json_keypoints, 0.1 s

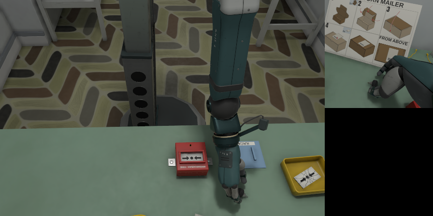R 218 -622 36, 45 -18 -87, -37 -93 0, 25, tips 15 19 124, 15 75 126, 6 43 74. Base. Camera 14 -859 701, -1 60 -80, 100 3 1
{"arm": {"points": [163.8, -600.8, 140.4, 226.5, -601.5, 35.7, 209.9, -643.1, 35.6], "thumb": [15.2, 19.2, 124.4], "index": [15.2, 74.5, 125.6], "middle": [6.1, 43.5, 74.1]}, "base": [0.0, 0.0, 0.000]}

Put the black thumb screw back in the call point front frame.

{"arm": {"points": [162.7, -600.9, 129.2, 225.5, -601.7, 24.6, 209.0, -643.3, 24.5], "thumb": [15.1, 18.8, 124.4], "middle": [6.1, 43.6, 74.3]}}
